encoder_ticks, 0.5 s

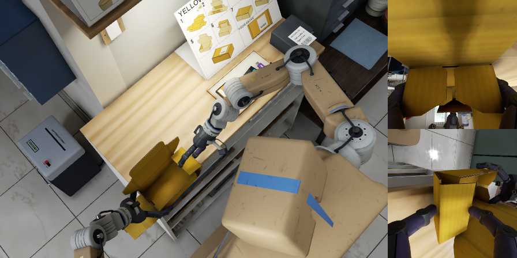R joints 79 31 -97 102 -36 0 63, 391 -15 70, 7 70 -71, -6 72 69, 48, tips 0 -31 146, 0 33 147. L joints 48 45 -62 90 -55 14 -57, 388 135 22, 2 -79 -61, 100 3 0, 105, tips 0 60 146, 0 -62 147. Torso joints 481. Base. Camera -8 224 1347, 33 -24 -91, -69 -72 -6
2942,2400,950,3207,1633,2044,2765,48,0,-31,146,0,33,147,2600,2557,1346,3069,1424,2210,1402,105,0,60,146,0,-62,147,481,0,0,2048

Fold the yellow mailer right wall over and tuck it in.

2997,2331,935,3195,1531,2000,2838,28,0,-17,143,0,12,141,2599,2552,1344,3065,1426,2207,1401,90,0,58,147,0,-58,148,481,0,0,2048
